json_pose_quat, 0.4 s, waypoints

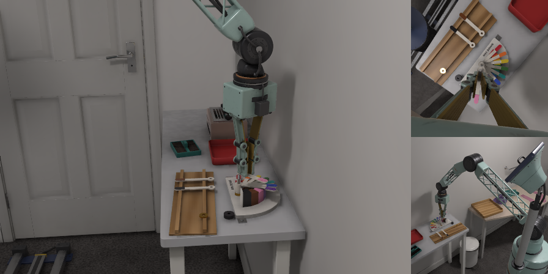R 915 192 114, -3 5 -100, 87 50 0, 10. Base. Camera 723 -995 649, 6 93 -35, 100 -8 -2
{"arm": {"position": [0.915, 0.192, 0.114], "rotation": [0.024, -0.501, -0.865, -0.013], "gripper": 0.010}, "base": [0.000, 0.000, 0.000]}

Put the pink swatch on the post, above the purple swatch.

{"arm": {"position": [0.915, 0.208, 0.110], "rotation": [0.016, -0.395, -0.918, -0.007], "gripper": 0.009}}
